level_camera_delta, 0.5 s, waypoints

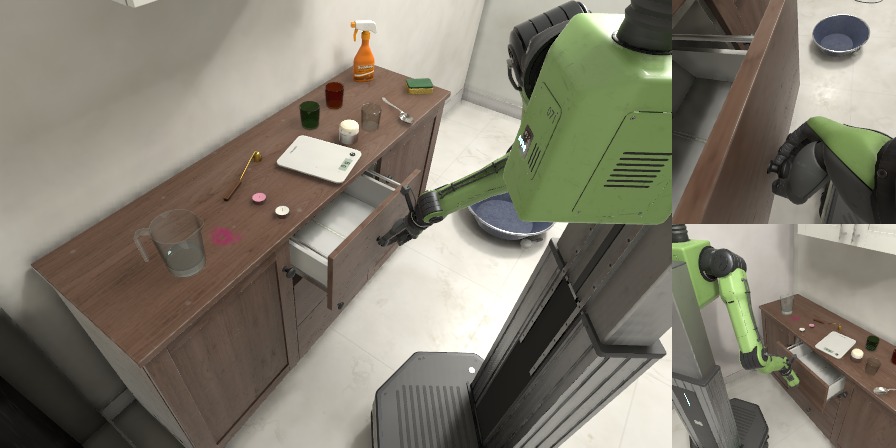R 165 962 877, -73 67 -13, 46 63 62, 21, tips 14 28 124, 24 59 124, 7 69 125, -10 42 56. Camera 1625, 1 71 70, 100 -2 0

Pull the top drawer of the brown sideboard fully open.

R584500439490495499485t506539482i497486495m498477490r500501500
